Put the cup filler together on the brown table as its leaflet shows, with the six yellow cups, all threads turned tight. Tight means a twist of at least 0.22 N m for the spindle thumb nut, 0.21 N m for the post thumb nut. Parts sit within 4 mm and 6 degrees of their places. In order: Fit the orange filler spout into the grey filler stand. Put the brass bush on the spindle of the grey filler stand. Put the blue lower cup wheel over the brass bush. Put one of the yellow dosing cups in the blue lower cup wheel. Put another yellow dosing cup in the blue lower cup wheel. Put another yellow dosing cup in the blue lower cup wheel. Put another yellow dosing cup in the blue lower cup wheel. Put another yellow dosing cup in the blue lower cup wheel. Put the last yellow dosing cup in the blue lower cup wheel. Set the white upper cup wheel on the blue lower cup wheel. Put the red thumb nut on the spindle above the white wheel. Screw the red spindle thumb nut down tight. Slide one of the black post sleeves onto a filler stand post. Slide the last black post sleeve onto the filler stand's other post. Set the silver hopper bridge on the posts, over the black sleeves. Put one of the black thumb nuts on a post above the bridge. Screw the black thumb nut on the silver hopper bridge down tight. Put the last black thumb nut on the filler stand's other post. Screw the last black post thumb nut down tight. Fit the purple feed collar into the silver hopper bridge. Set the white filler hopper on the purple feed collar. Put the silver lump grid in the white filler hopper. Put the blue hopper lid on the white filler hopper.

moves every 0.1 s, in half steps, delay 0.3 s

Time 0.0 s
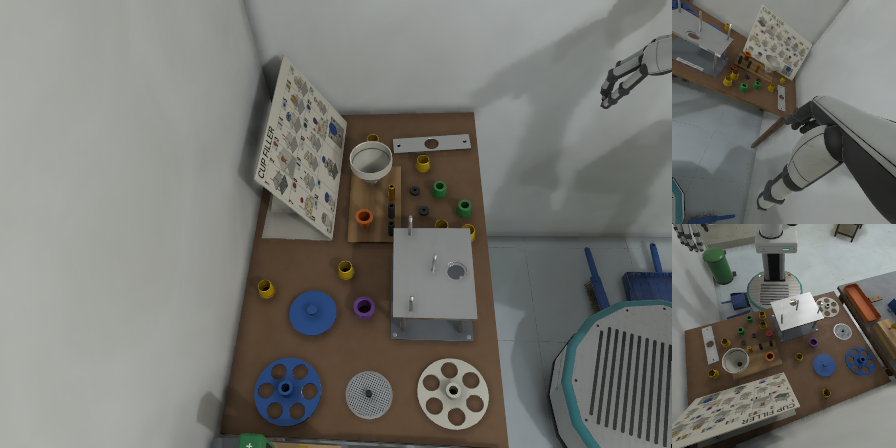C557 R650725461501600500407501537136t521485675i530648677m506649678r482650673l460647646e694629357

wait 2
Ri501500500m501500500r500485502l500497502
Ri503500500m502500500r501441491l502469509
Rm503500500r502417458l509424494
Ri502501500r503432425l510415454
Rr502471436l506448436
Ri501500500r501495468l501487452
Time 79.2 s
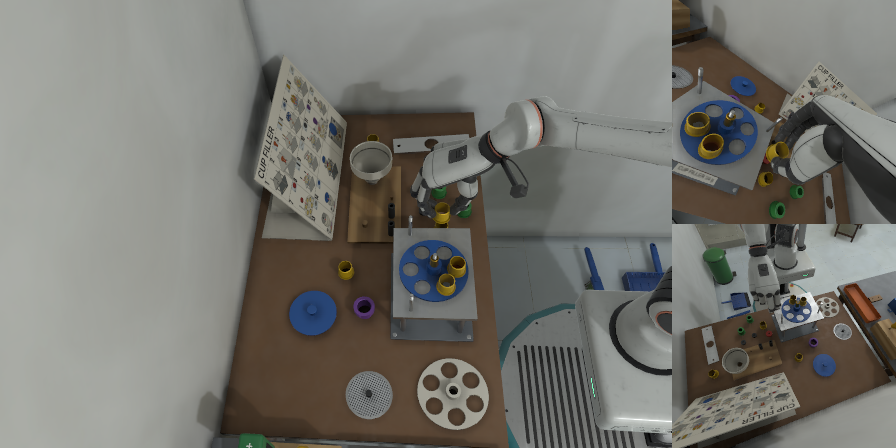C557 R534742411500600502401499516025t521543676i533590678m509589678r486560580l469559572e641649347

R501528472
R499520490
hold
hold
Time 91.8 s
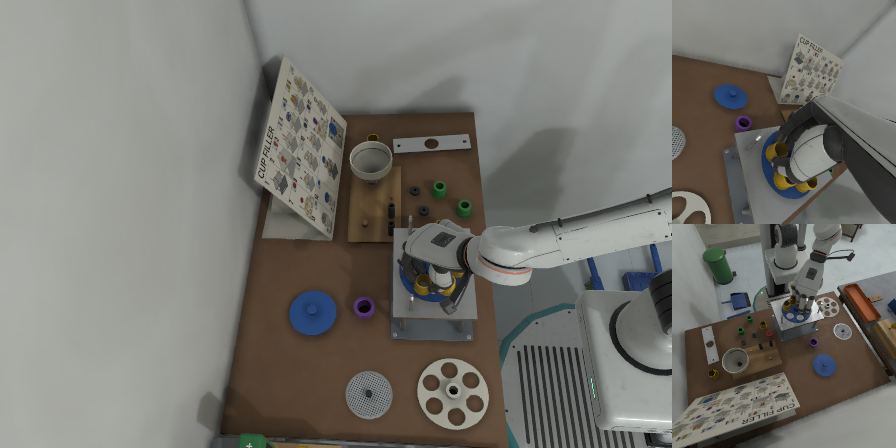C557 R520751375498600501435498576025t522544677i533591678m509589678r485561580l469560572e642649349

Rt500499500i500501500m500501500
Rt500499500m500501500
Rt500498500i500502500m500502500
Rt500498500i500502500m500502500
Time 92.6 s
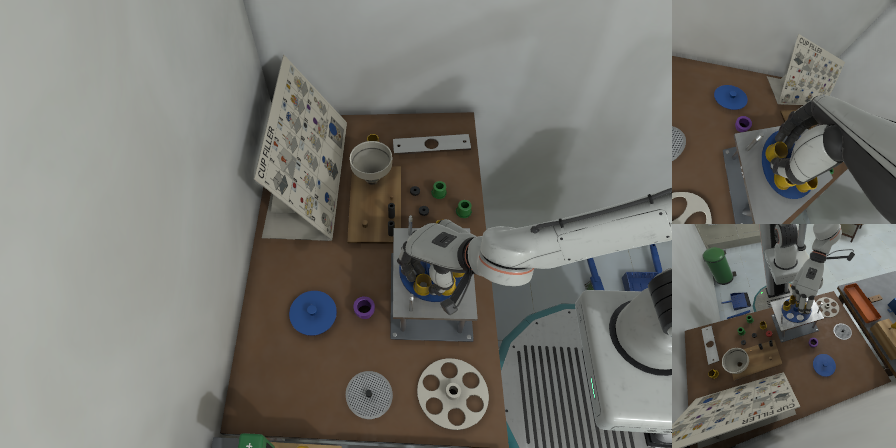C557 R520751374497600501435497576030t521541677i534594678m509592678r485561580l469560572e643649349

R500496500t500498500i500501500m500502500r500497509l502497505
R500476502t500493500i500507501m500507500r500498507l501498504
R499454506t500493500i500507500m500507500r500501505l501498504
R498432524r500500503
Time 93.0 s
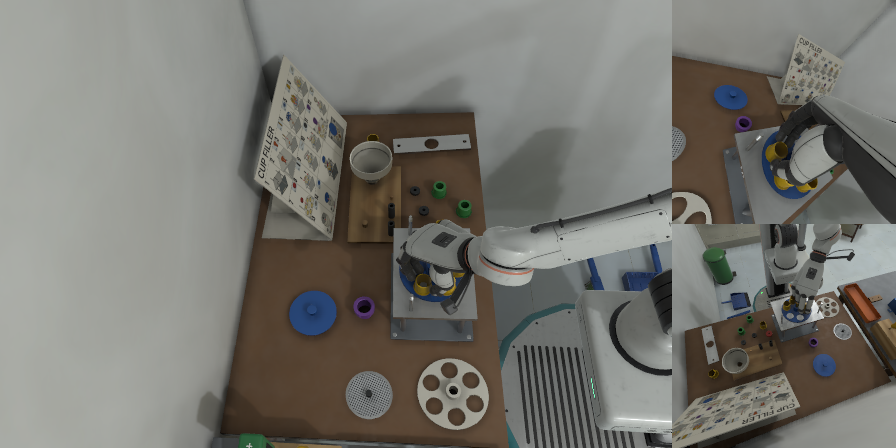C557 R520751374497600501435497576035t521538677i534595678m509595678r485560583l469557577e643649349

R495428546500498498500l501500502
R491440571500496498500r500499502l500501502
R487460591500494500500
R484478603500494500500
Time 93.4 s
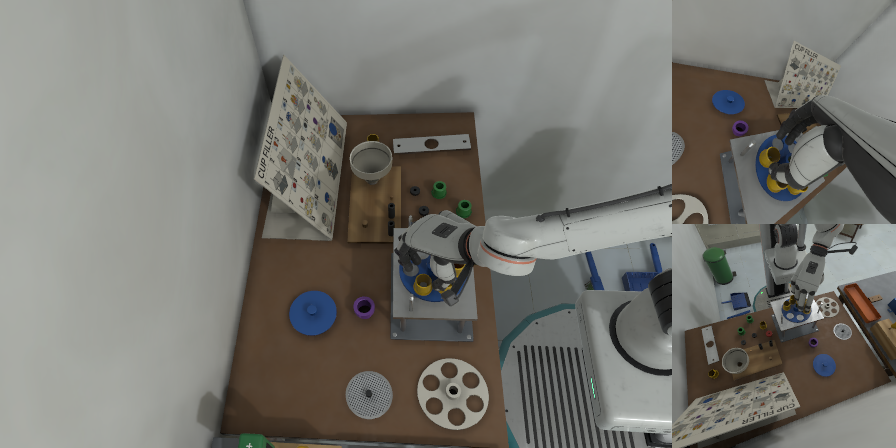C557 R519742377497600501435497576049t521531677i534602678m509602678r486558592l470554583e645649349

R486490605502494500500
R486500603502494502500
R486506605502494502500
R486512605502494502500
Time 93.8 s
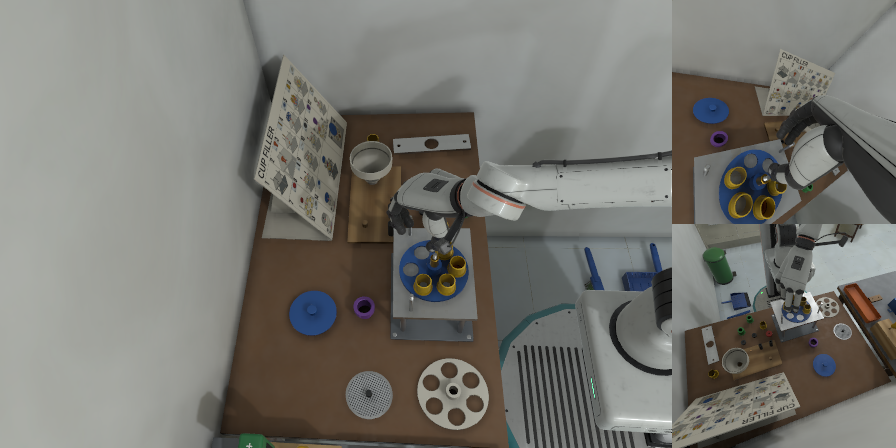C557 R517732395499600500432499573050t521531677i534602678m509602678r486557594l469555584e642649348

R486516605502494502500
R486518603504492502500
R486518601504492502500
R486522603502494500500
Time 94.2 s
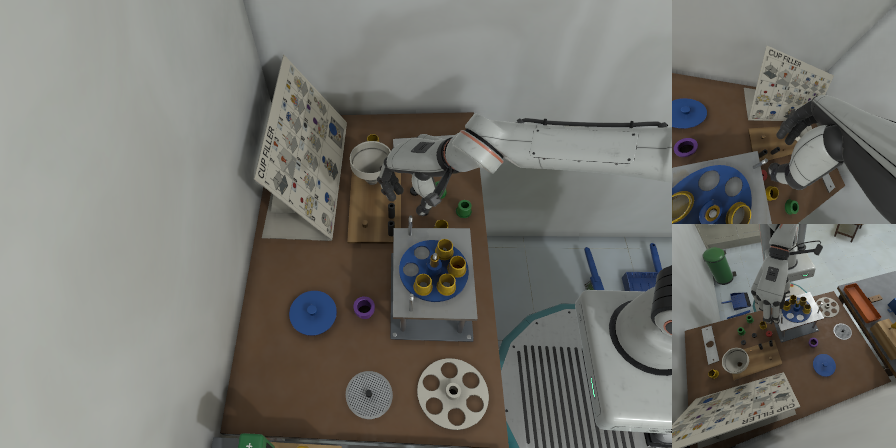C557 R514733417499600500428499569050t521531677i534602678m509602678r486557594l469555584e632649352

R488524603502494500500
R486526599502494502500
R486526599502492502500
R486528599502492502500
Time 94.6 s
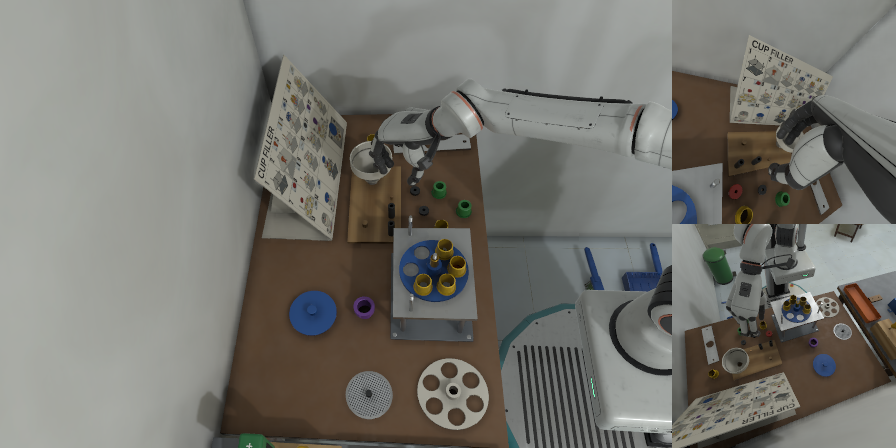C557 R511737440499600500423500564050t521531677i534602678m509602678r486557594l469555584e620652363

R486530597502494502500
R486532597504494502500
R487534595504494502500
R487536595502494502500
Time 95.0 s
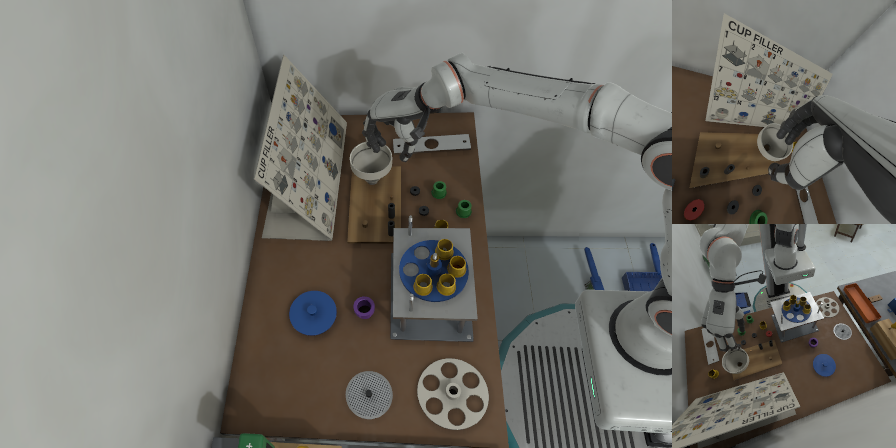C557 R508743462500600499419500559050t521531677i534602678m509602678r486557594l469555584e610658376

R485542593502494502500
R485548589502494502500
R488556583502494502500
R489564569502494502500
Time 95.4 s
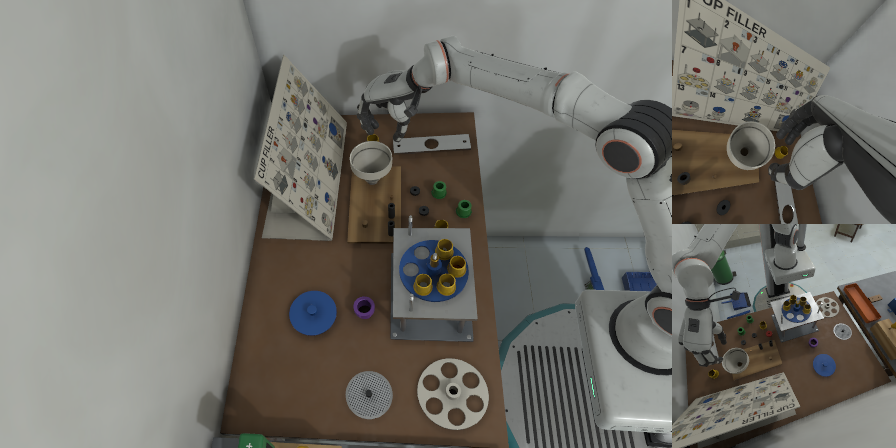C557 R505750484500600499416500555050t521531677i534602678m509602678r486557594l469555584e601670392

R491570553502496502500
R495562528
R497548510
R498524500
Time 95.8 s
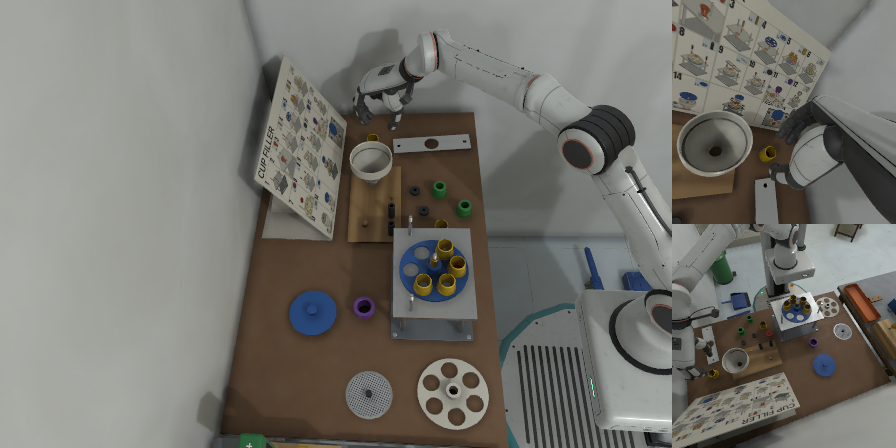C557 R502762502500600499413500550050t521531677i534602678m509602678r486557594l469555584e594688408

R498508496502500500500
R500498496
hold
R500500498
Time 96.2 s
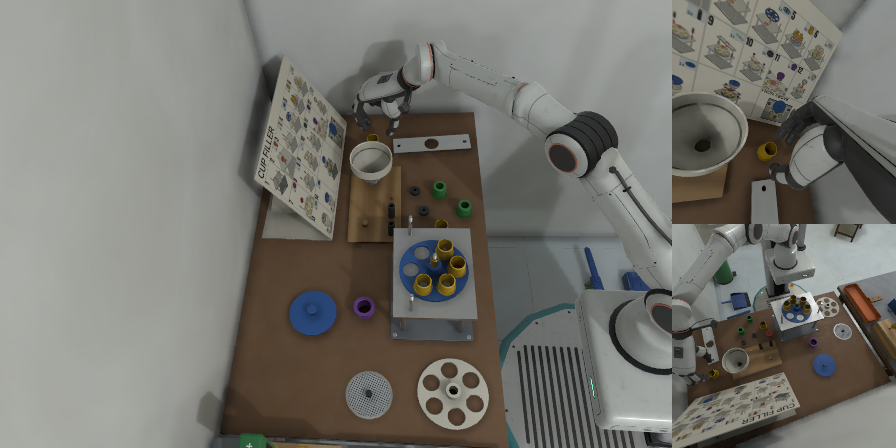C557 R501773507499600499413500550050t521531677i534602678m509602678r486557594l469555584e593695412

R492508497
R484518494
R484532494
R490538497t500504500i500497500m500497500
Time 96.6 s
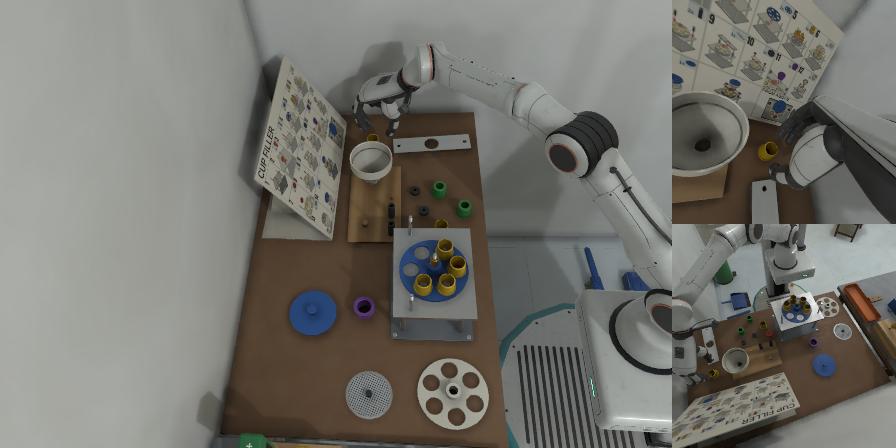C557 R501773506500600500413500550050t521531677i534602678m509602678r486557594l469555584e593695411

R498534498500500500500t500505500i500495500m500495500
R500524498t500501500i500499500m500499500
R502510498t500505499i500498500m500498499r500500499l501500499
Rt500501500i500498500m500499500r500499500l501500500
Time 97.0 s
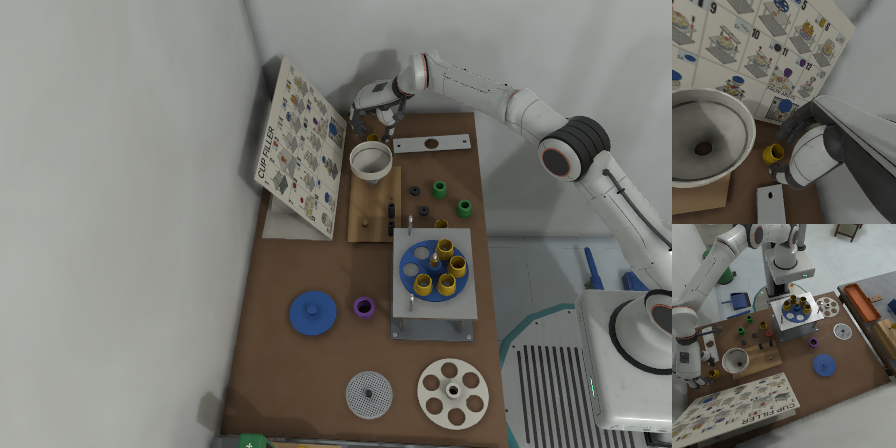C557 R498780506500600500413500549048t521532677i534602678m509602678r486557594l469555584e590699412

Rt500504499m500497499r500500499
Rt500501500i500498500m500499500r500500501
Rt500504500i500495500m500495500
Ri500495500
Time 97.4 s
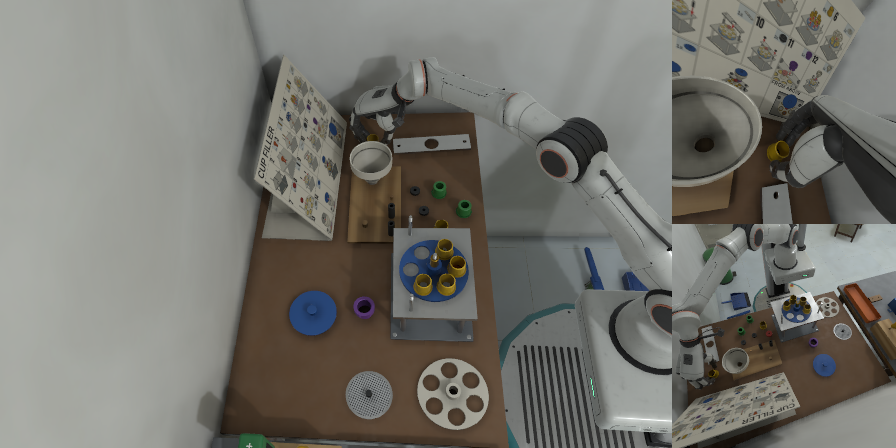C557 R498784506500600500413500549041t521536676i534599678m509598678r486557593l470555584e590700413

Rt500503500i500495500m500496500
Rt500504500i500495500m500495500
Ri500495500
Rt500499500i500499500m500499500
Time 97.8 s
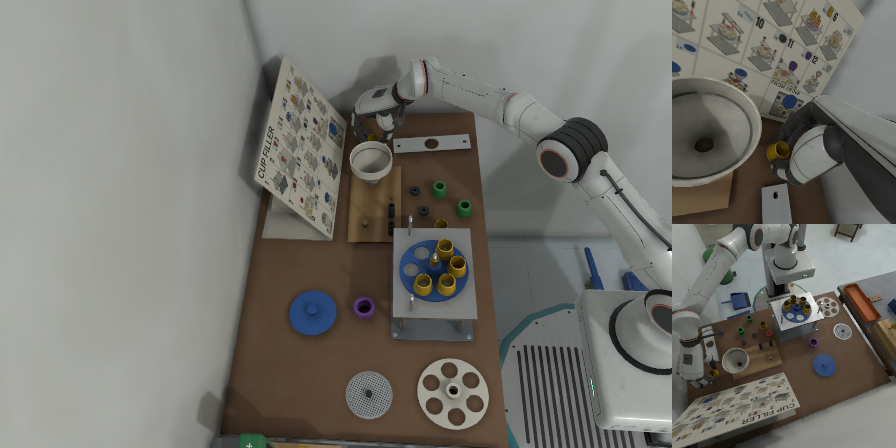C557 R498784506500600500413500549032t522540676i534593678m509593678r486557594l470555584e590700413

Rt500504499i499498499m500499499r500500499l500500499
Rt501510497i499496498m500497498r500500496l500501497
Rt501514496i499494498m500495498l501500496
Rt501512497r500500496l501501496
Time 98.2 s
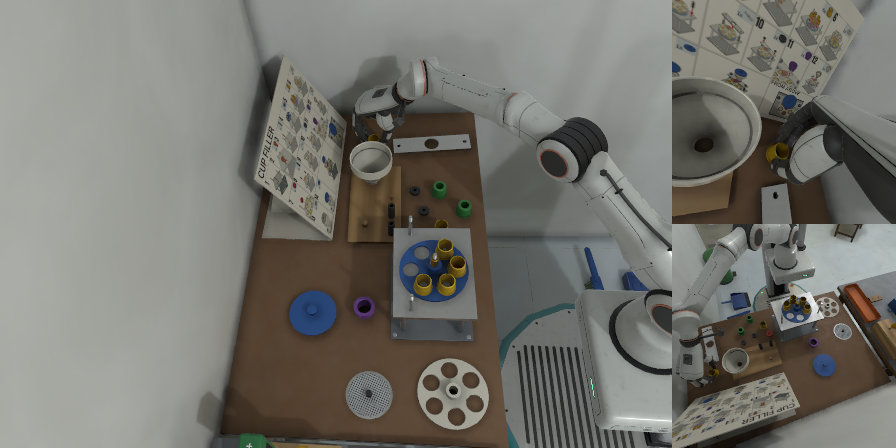C557 R498783506500600500413500549028t521540677i534590679m509590678r486557594l470555584e590700413

Rr500500496l501501496
Rr500500496
Rr500501496l500501497
Rr500501496l500501497
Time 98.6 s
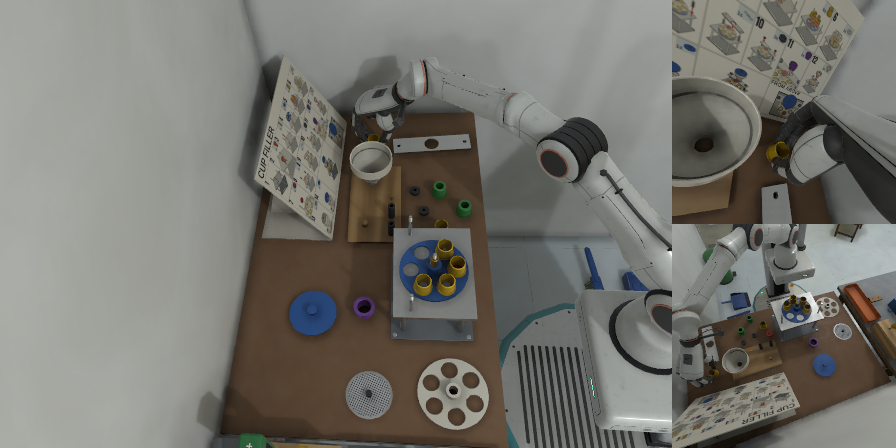C557 R498784506500600500413500549026t522543676i534590678m509590677r486557590l470556580e590700413

R500492498
R500472498r500501496l500501497
R502448496500498500500
R503422488500494500500
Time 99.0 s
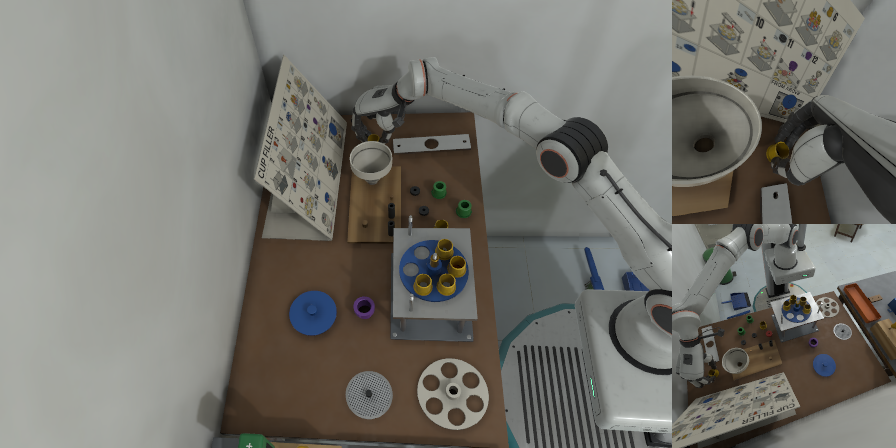C557 R498783506500600500413500549026t522543676i534590678m509590677r486558584l470558576e590700413

R506406477500490500500r499502498l500501499
R510402459500484500500
R514406443500480500500
R517416427500476500500
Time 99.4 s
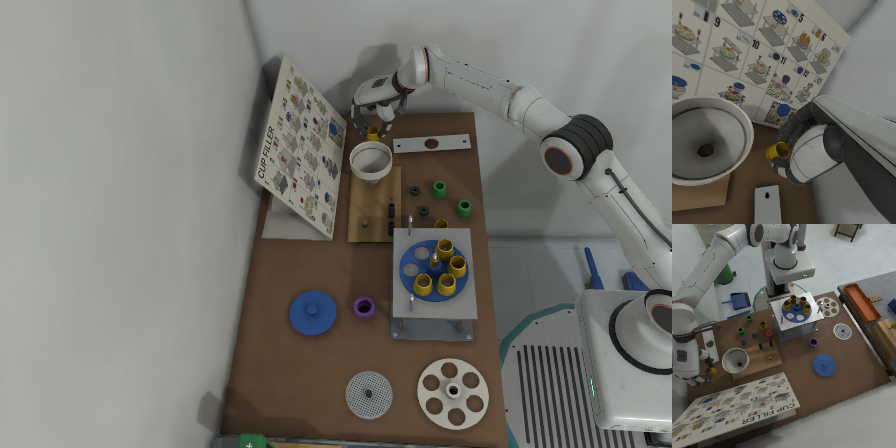C557 R498774505500600500412500548026t522543676i534590678m509590677r486558581l469559573e591697411

R520428420498474498500
R521436412496474498500
R521442406496474498500
R522448402498472500500
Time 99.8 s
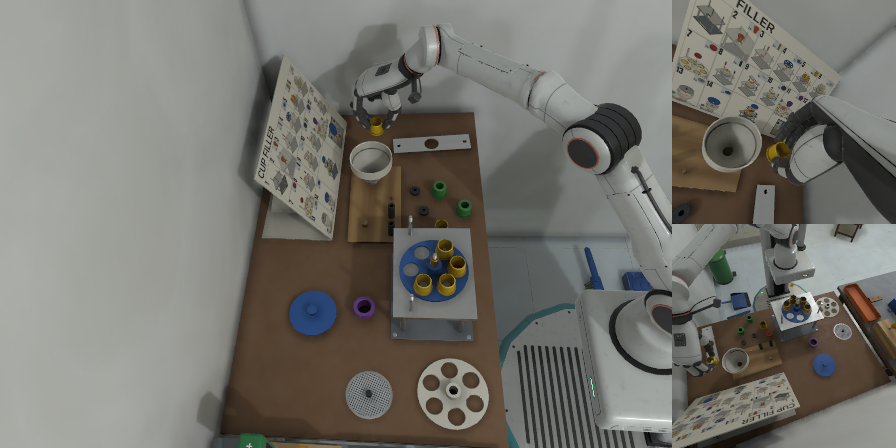C557 R501752492499600501405499532026t522543676i534590678m509590677r486560580l469560573e596683404

R522452402498470500500
R524454402496470498500
R524458398496470498500
R524462396496470498500
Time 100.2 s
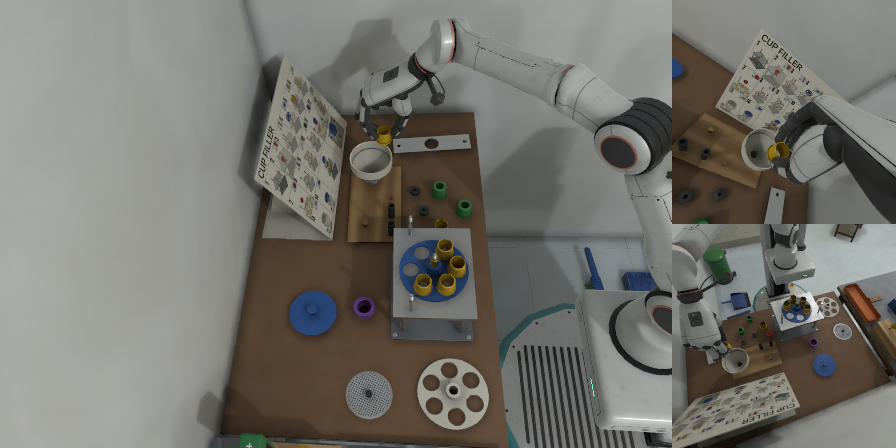C557 R505742474499600502401499515026t522543676i534590678m509590677r486560580l469560573e603669393

R524464398496472498500
R524468398496472498500
R525470394496470498500
R525476392496470498500
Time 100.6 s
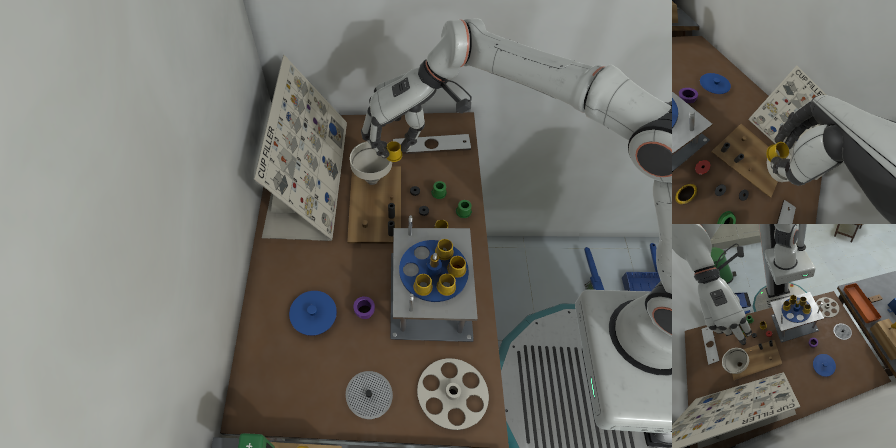C557 R510732450499600502400499491026t522543676i534590678m509590677r486560580l469560573e610660382

R525482392496470498500
R525490392496472498500
R524502396498474498500
R524522400498474498500
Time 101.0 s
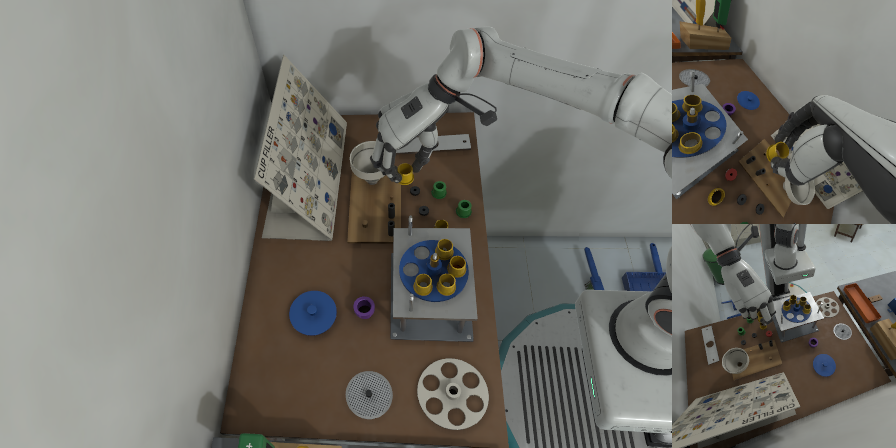C557 R515726427499600501405500470026t522543676i534590678m509590677r486560580l469560573e617655371

R521544408496476498500
R517568429496478498500
R513580453496482498500
R507574475496488500500
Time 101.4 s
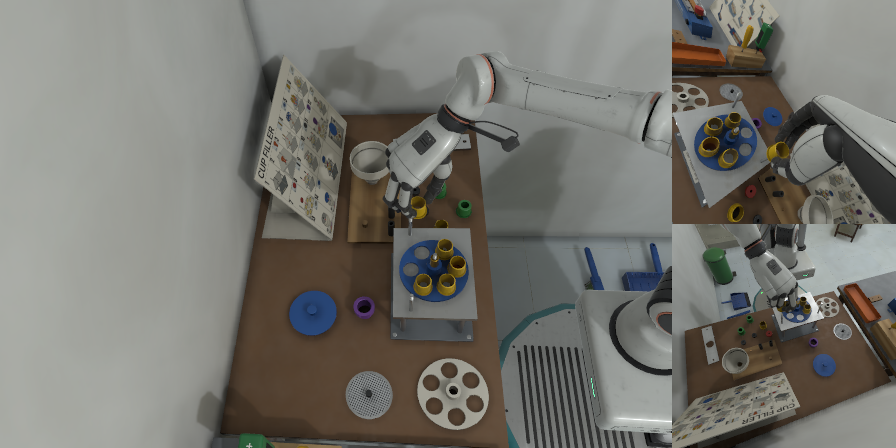C557 R519729406499600502412500452026t522543676i534590678m509590677r486560580l469560573e624651361

R503554488498494500500
R502526496
hold
R502500500
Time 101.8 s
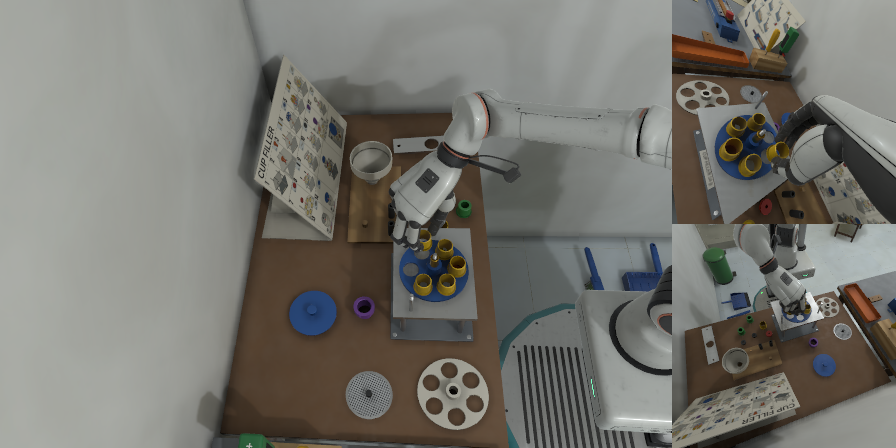C557 R521743397500600500418500442026t522543676i534590678m509590677r486560580l469560573e624651360

hold
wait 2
R502502500
R502506500498500502500
R504508500
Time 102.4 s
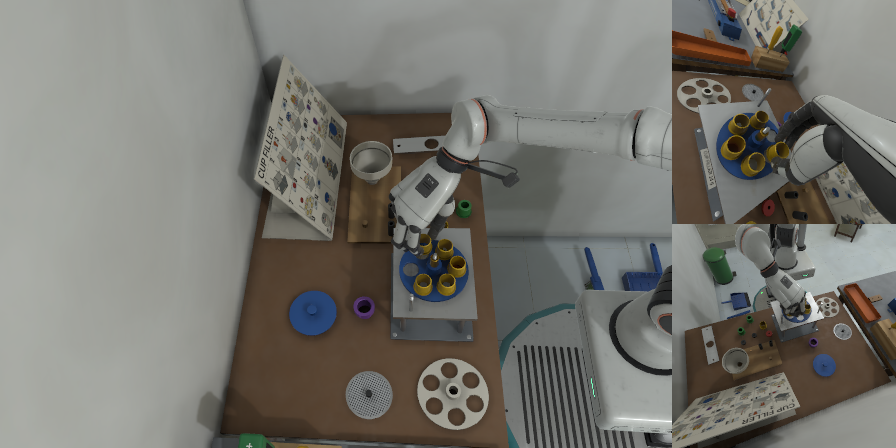C557 R521746396500600500419500442026t522543676i534590678m509590677r486560580l469560573e623651361

R502510498498500500500
R500510498498500500500
R498508500
R498504500
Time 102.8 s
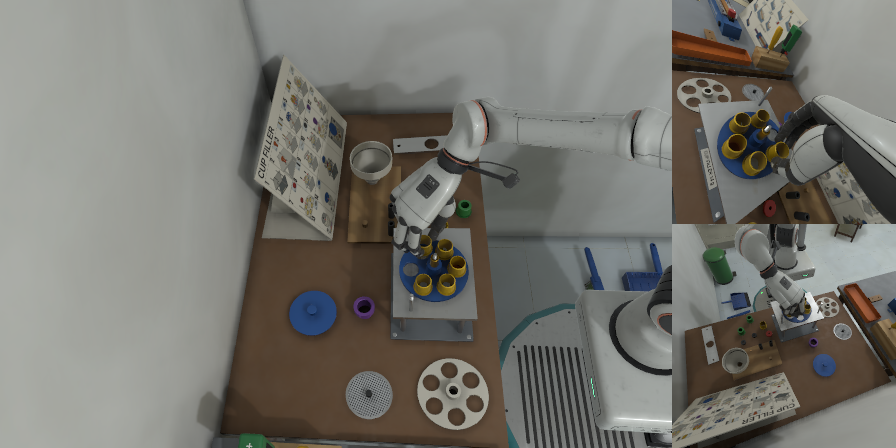C557 R522748396500600499419499442026t522543676i534590678m509590677r486560580l469560573e623651361

R498504500
R502506500
R504506500
R504504500
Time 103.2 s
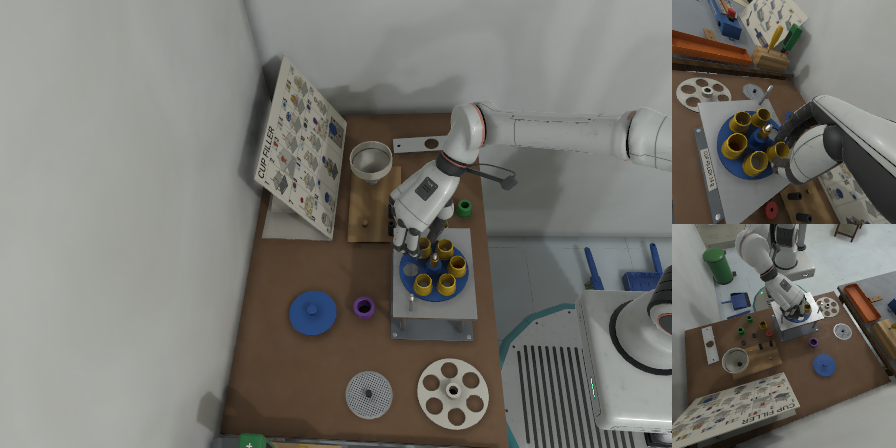C557 R521750396500600498419499442026t522543676i534590678m509590677r486560580l469560573e622652362

R502502500
R502502500
hold
hold
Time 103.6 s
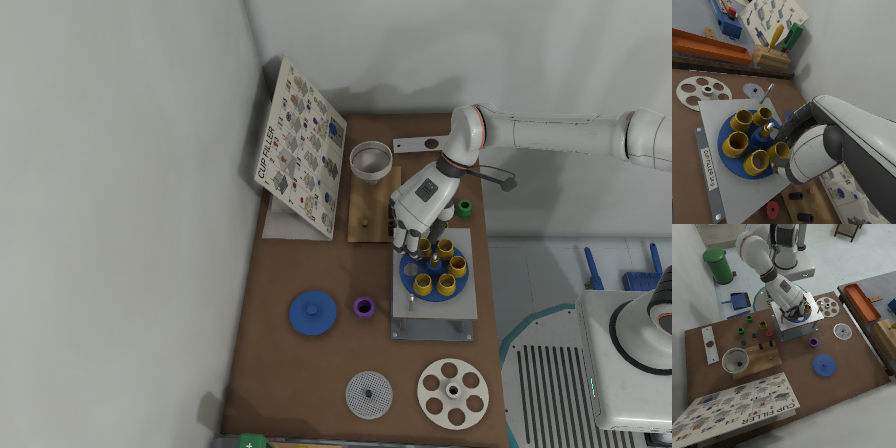C557 R521751396500600498419499442026t522543676i534590678m509590677r486560580l469560573e622652362

Rt501510498r500501499
Rt500504499i500497499m500498499r500501500
Rt500499500i500501500m500501500r500499500
Rt500499500r500499500
Rt500498500i500502500m500502500
Rt500498500i500502500m500502500
Rt500498500i500502500m500502500
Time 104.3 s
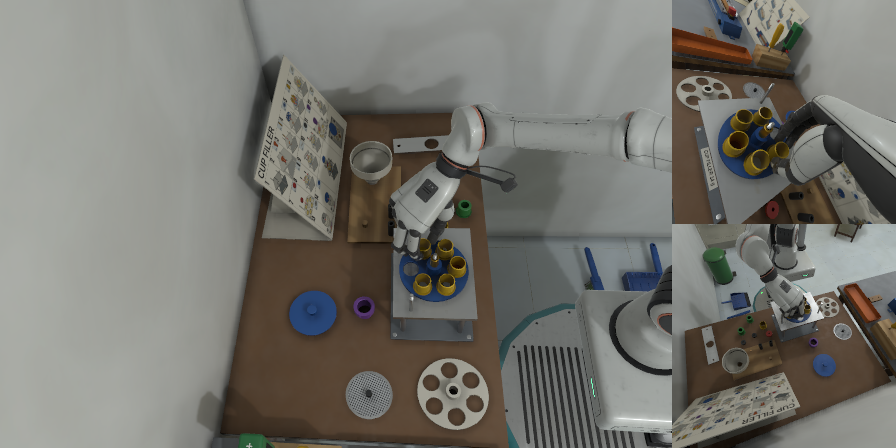C557 R521751396500600498419499442027t522542676i534590678m509591677r486561580l469560572e622652362

hold
Ri500502500m500501500r500500505l501497504
R502480498t500493500i500507500m500507500r500499505l500498504
R502456500t500492500i500508500m500508500r500498510l501498507
R504430504500504500500
R509412513500510500500r500499506
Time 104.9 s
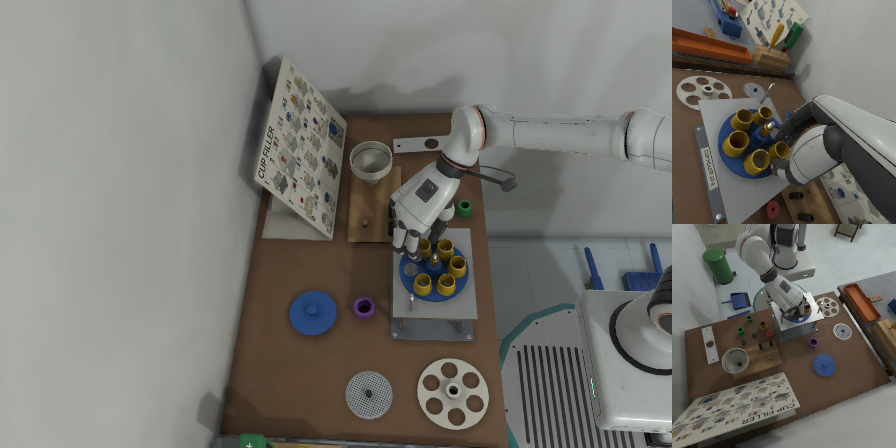C557 R521751396500600498419499442033t521539676i534594678m509594678r486559580l469559573e622652362

R523426536500514500500r500500503l500500502
R538460564500518500500r500500503l500500502
R544506579500520498500l500500502
R544542581502520498500l500500502
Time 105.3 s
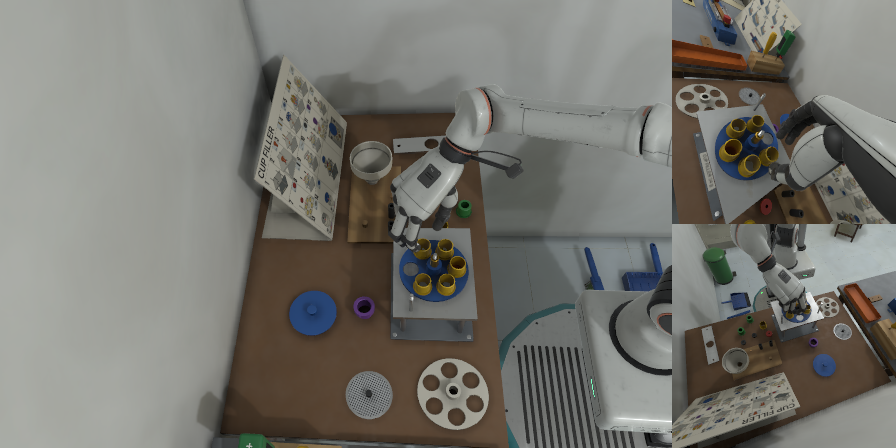C557 R522738398499600498417499445049t521532676i534602678m509602678r486557591l470557580e626651359

R541566574502520498500
R539574570502522498500l501499501
R536582564502522498500l501499501
R533588555502520498500
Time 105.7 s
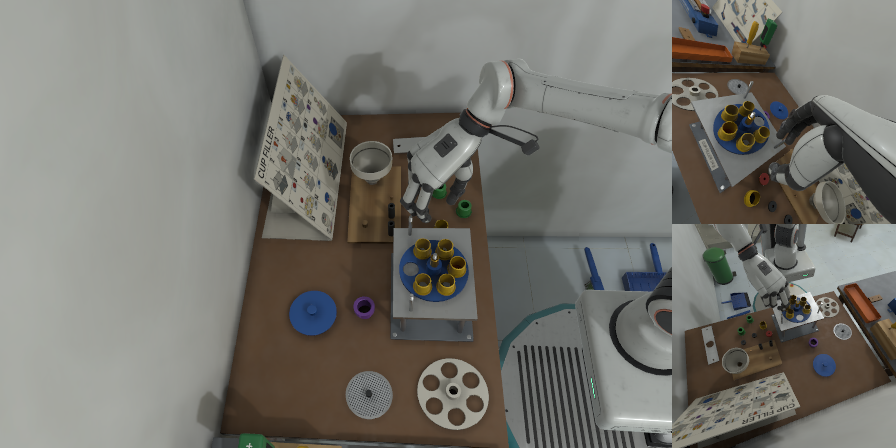C557 R531737413499600499410499457049t521531676i534602678m509602678r486557594l469556583e628650360

R526594543504520498500
R517596528504518500500
R511582513504512500500
R508562505504508500500
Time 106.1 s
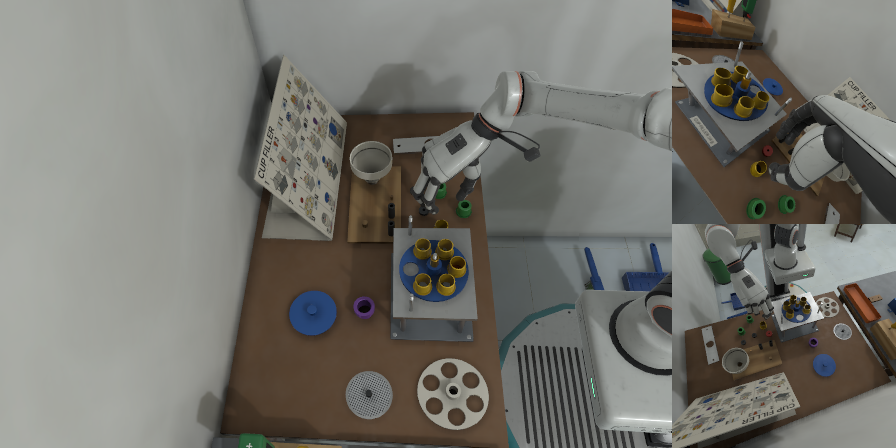C557 R539754427500600498404499472049t521531676i534602678m509602678r486557594l470555584e626652366

R504534500
R502512498
hold
hold
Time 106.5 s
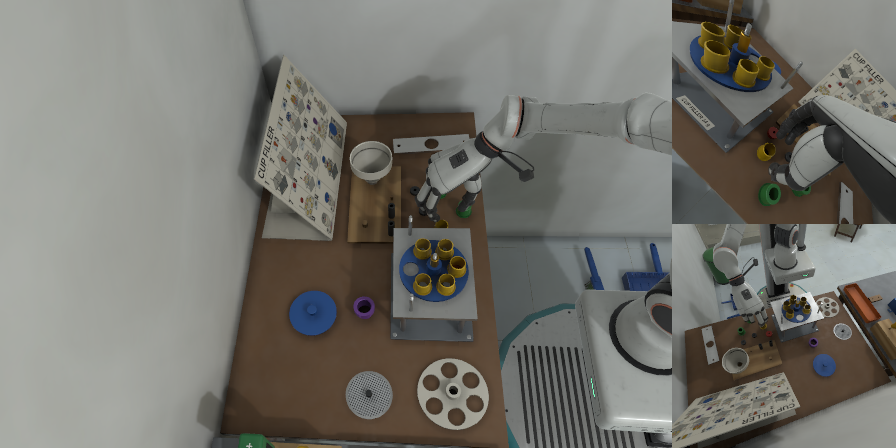C557 R541772431500600499402500482049t521531676i534602678m509602678r486557594l470555584e623653371

R491508491
R483518484
R485532486
R491540491500498500500t500501500i500497500m500498500
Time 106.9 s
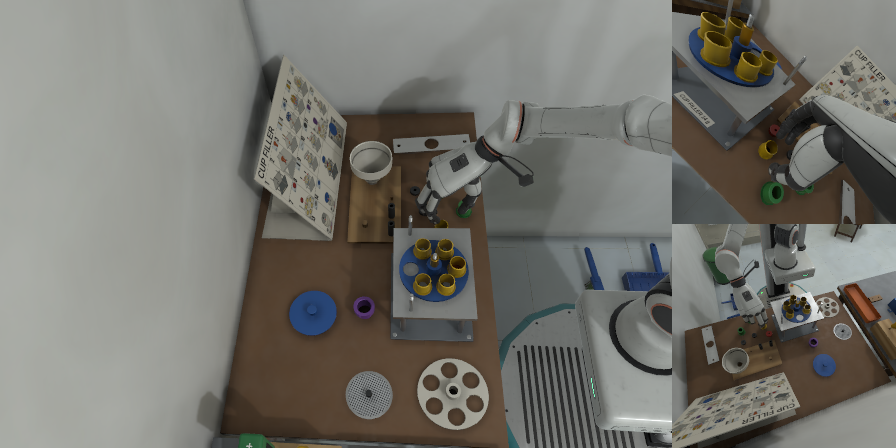C557 R541773431500600500402500482049t521531676i534602678m509602678r486557594l470555584e623653371

R496538496t500504500i500495500m500496500
R500528498500500500500m500496500
R502514498t500499500i499500500m500501500
Rt500502500i499498500m500499500r500500499
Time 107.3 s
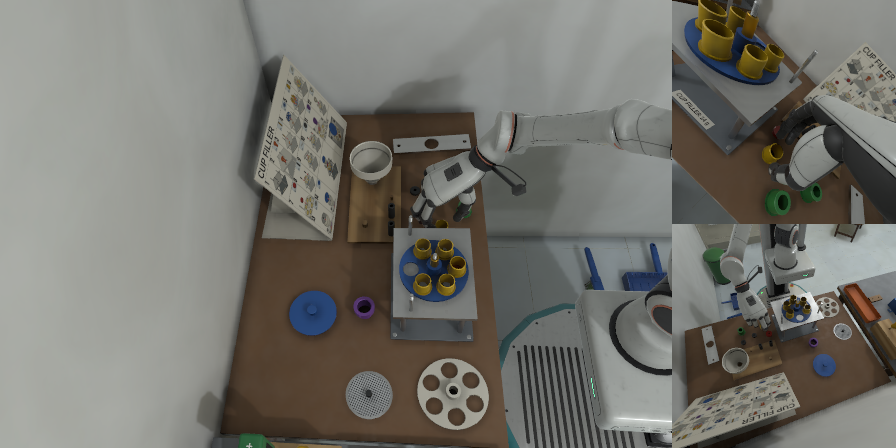C557 R538780429500600500402500481048t521531676i534601678m509602678r486557594l470555584e620655374

Rt500500501i500499500r499500500
Rt500501500m500499500
Rt500506499i500497499m500497499r500500497l500500498
R500498500t500505500i500495500m500496500r501500500l501500500
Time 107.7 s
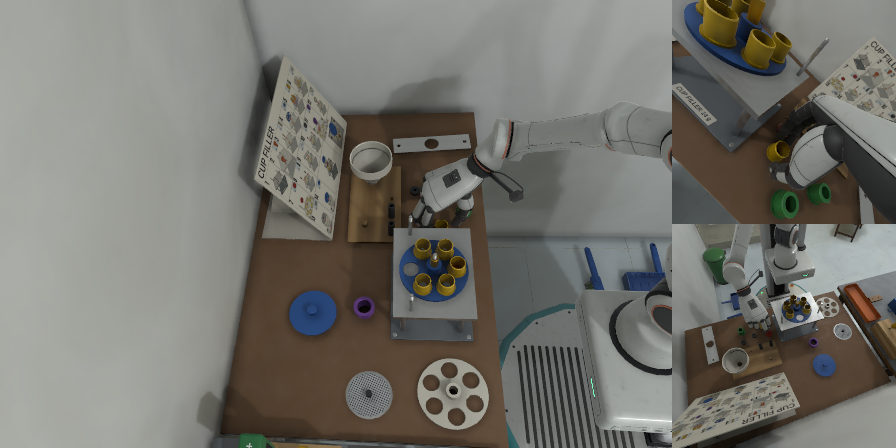C557 R538784429500600500402500481044t521534676i533598678m509599678r486557594l470555584e618656376

Rr500500501
Rt500502501i500497501m500497501l500500501
Rt500504500i500495500m500496500l500500501
Rt500505500i500495500m500495500
